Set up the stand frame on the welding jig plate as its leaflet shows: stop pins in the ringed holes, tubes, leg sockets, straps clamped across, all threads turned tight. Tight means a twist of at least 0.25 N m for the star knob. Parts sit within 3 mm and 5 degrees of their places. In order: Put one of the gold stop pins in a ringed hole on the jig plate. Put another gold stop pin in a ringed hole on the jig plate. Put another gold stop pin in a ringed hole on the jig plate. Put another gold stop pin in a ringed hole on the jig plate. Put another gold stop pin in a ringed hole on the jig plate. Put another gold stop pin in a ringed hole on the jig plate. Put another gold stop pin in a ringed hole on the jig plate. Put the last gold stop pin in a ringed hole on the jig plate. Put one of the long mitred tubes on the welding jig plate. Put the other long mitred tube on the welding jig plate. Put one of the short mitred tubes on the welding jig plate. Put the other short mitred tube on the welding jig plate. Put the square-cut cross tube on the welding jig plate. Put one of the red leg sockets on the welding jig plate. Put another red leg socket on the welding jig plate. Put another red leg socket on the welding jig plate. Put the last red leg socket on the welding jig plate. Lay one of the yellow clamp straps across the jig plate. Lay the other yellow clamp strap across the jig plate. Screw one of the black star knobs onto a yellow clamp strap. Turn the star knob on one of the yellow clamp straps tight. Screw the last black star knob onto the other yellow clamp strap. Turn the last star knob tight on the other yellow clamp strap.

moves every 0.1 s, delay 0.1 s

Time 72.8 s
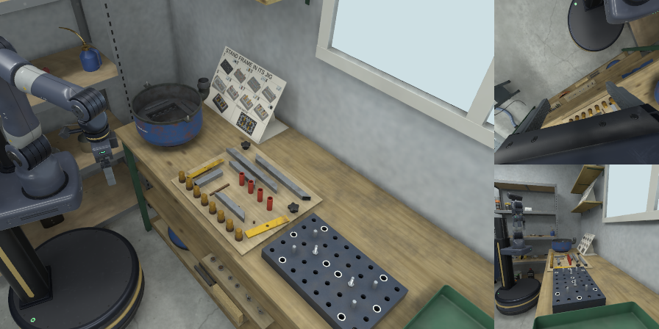C543 R396707464500600500463500593110e323637504

hold
B501498500
B502494502
B505487504
B507480505
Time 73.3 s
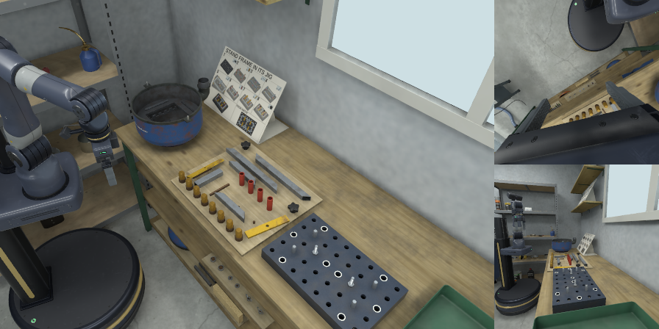C543 R398707462500600500462500592110e325637502

B510474507
B512469509
B514464510
B516458511
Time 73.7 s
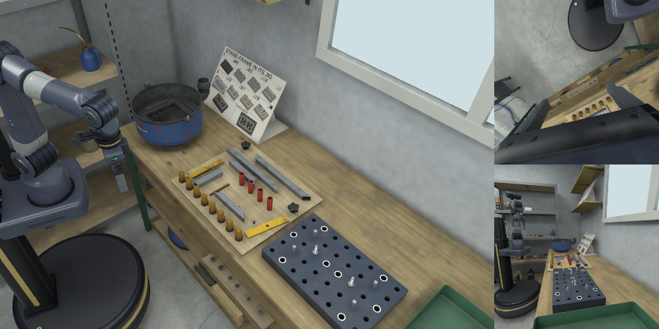C543 R409707454500600500460500592110e334637492

B518452513
B520448514
B522444516
B523442517
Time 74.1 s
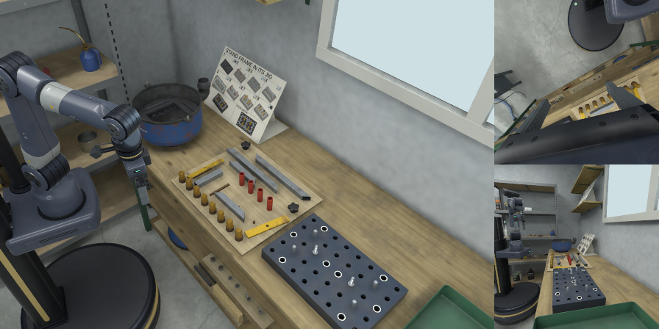C543 R427707442500600500456500590110e352637476

B524438517
B525436517
B526434518
B525434519
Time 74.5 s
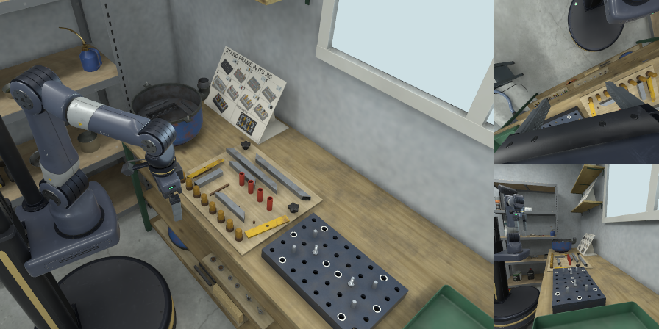C543 R452707427500600500451500587110e374637458

B526433519
B526433519
B526433518
B525436517
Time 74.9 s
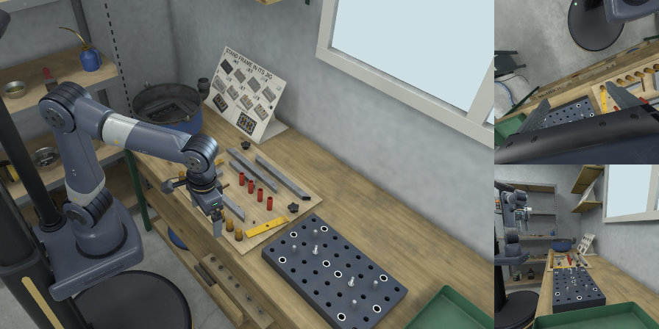C543 R478707414500600500446500584110e399637440

B524438517
B523441517
B522444516
B521446515
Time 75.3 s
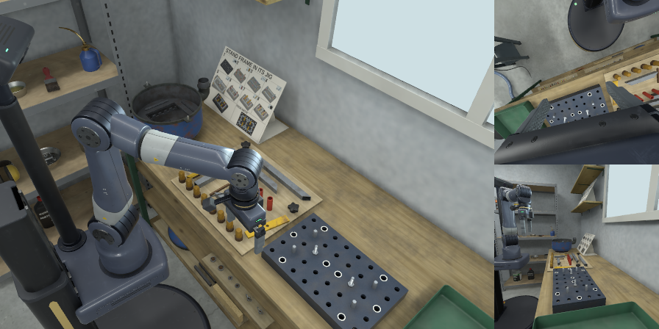C543 R502707403500600500442500581110e421637425

B518452513
B517456512
B515462511
B513467509
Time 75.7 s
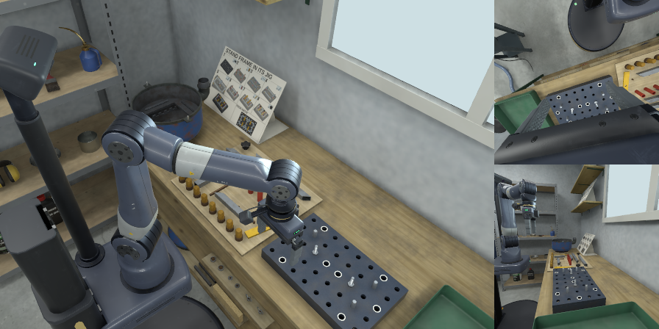C543 R520707396500600500439500579110e439637415

B510473507
B508478506
B506485505
B503491503
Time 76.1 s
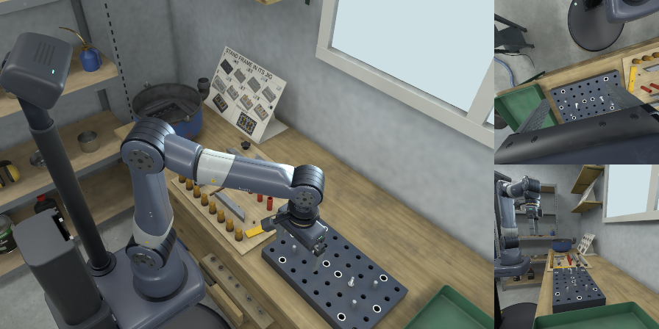C543 R530707392500600500437500578110e448637410

hold
hold
hold
hold
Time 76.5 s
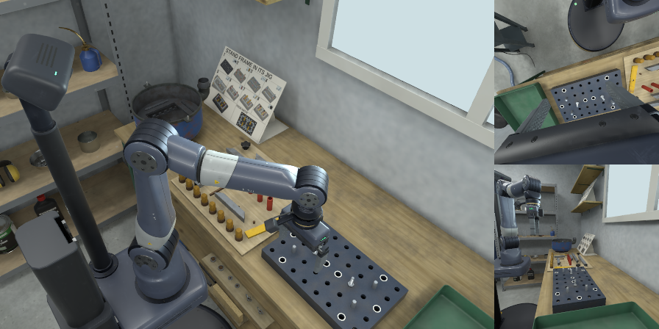C543 R530707392500600500437500578110e448637409

R494500511
R487500523500500500460
R481499535500500500460
R477499542500500500460
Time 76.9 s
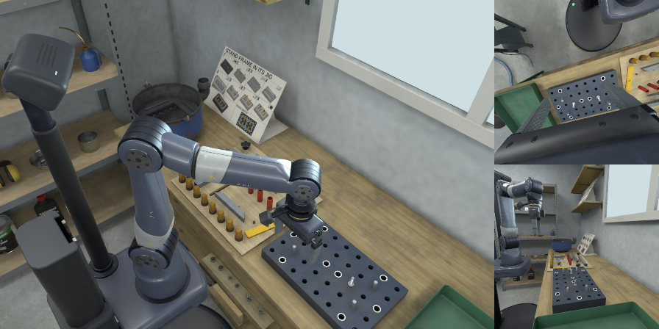C543 R524707404500600500437500578093e443637411

R474499546500500500460
R474500546501500500460
R474500546501500500460
R475500546500499501465
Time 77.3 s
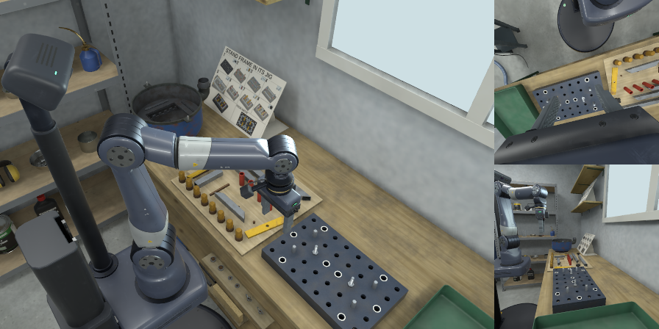C543 R514707421501600500437501578061e431636411

R475501546
R475505546501500500500
R476512544
R477519542
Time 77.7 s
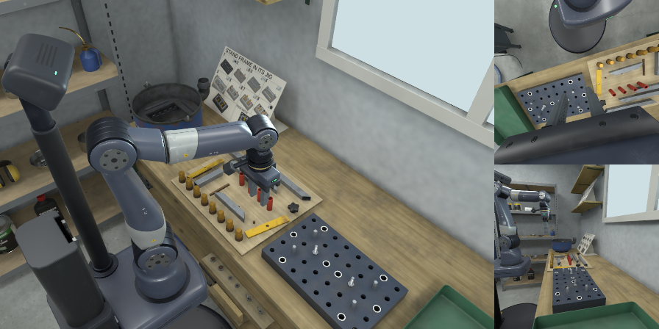C543 R503710441501600499437501578035e427637408

R480528538
R482537533
R485543527
R488546522
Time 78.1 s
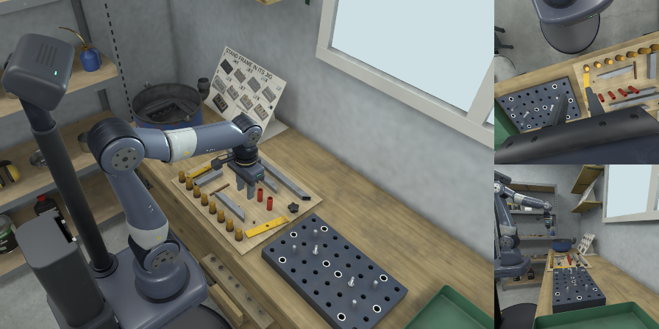C543 R495725456501600499437501578035e432636410

R492548516
R493551512
R495551509
R496552507
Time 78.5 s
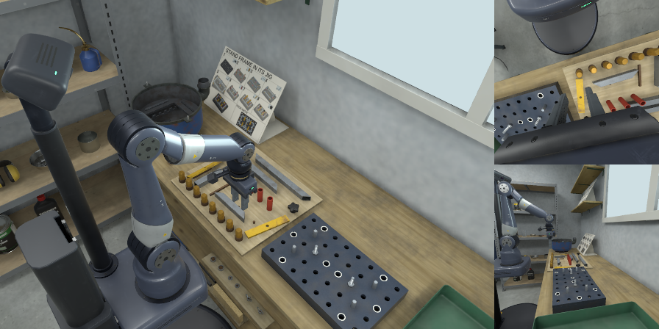C543 R492747462500600500437500578035e442637418

R498549504
R499545502
R499536501
R499524500
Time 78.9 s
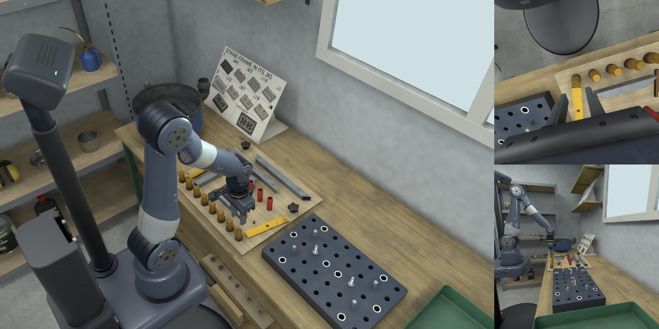C543 R491768464500600500437500578035e454640430

R500512499
R500503499
hold
hold
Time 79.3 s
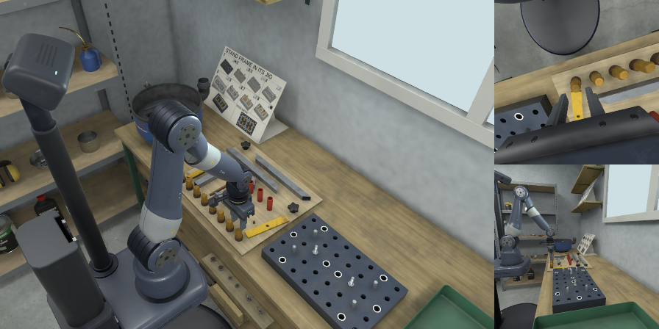C543 R491770463500600500437500578035e457641432

hold
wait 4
R501509499
R501519498
R500523498500500501500
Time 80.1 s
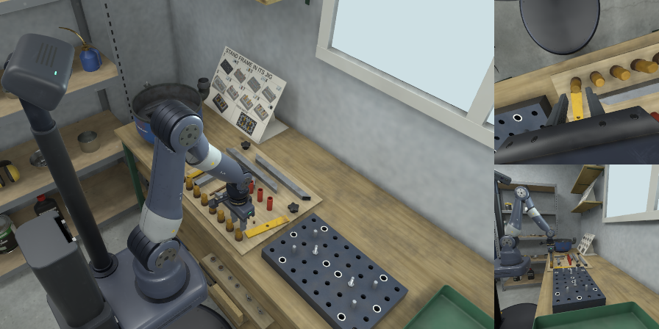C543 R492774463500600500437500578035e460643434

R499522498
R500517498
R500512499
R500507499
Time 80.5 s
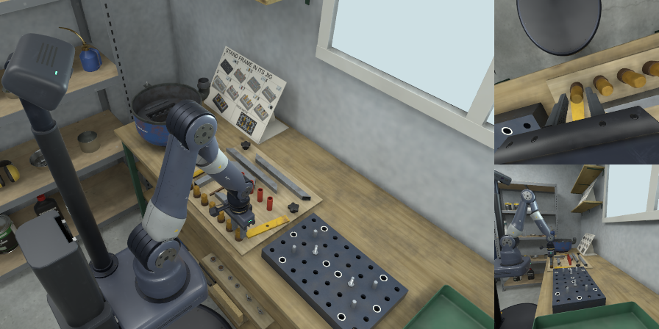C543 R492782463499600500437500578035e466646440

hold
hold
hold
R500499500500500500465
hold
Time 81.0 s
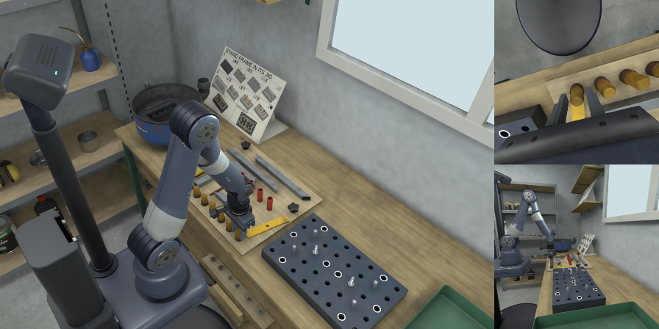C543 R492782463500600500437500578034e466647440

hold
hold
hold
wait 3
R500487499
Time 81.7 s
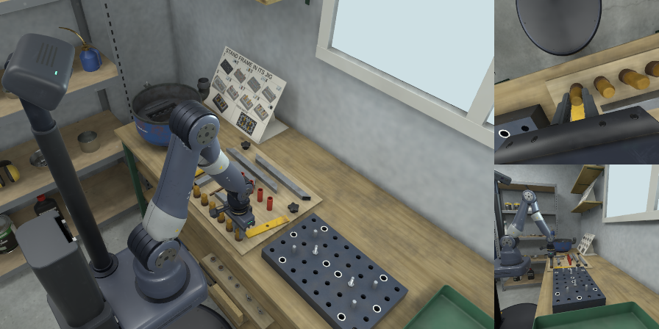C543 R492782463500600500437500578022e466647440

R501472499
R508460496
R518456493
R530462488
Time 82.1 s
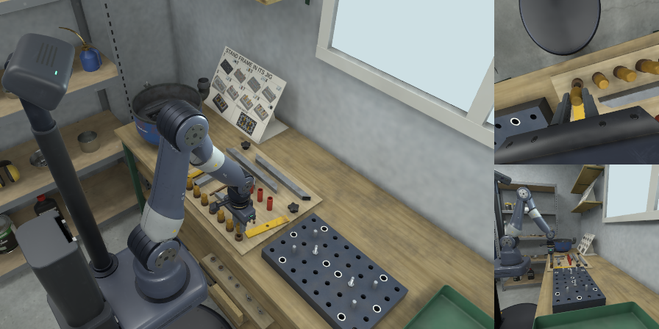C543 R494769462500600500437499578022e457641429

R540473484
R548484482
R551492481
R551498481
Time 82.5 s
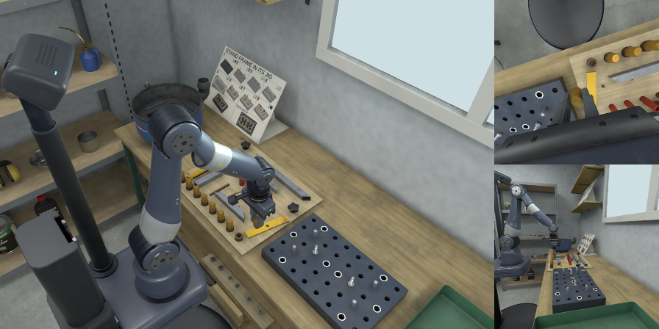C543 R512759455499600501437499578022e462641426

R551500480
R551501480
R552500480
R552500481
